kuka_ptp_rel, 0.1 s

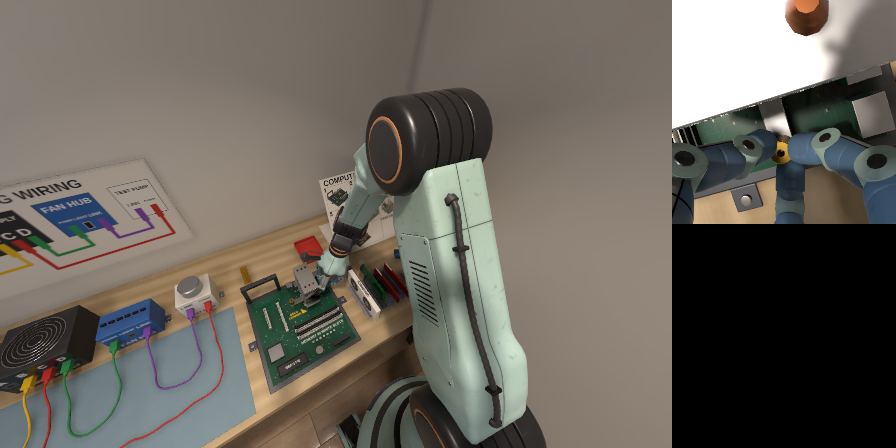R joints 8 26 122 37 35 9, 392 27 52, -1 33 -94, 66 -71 -25, 7, tips 0 -14 146, 9 6 145, -6 8 145. Torso joints 292. Base. Camera 43 171 697, 63 -33 -70, -47 -88 0

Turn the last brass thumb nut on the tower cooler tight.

PTP_REL {A1 -0.07, A2 0.04, A3 -0.04, A4 -0.26, A5 0.16, A6 2.78}
GRIP(23.7)
